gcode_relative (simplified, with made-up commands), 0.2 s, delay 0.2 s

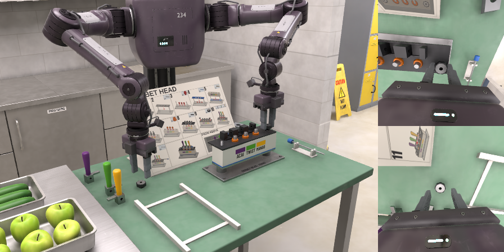R 468 -231 57, 0 0 -100, 87 50 0, 50. L 421 263 128, 0 0 -100, -26 97 0, 30. Base. Camera 1497 -428 604, -88 31 -36, 34 94 -2

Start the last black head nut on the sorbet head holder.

T1 G91 G1 X-0.6 Y-0.1 Z-12.6
T2 G91 G1 X0.0 Y0.0 Z0.0 A0.0 B0.0 C0.0 S17.8
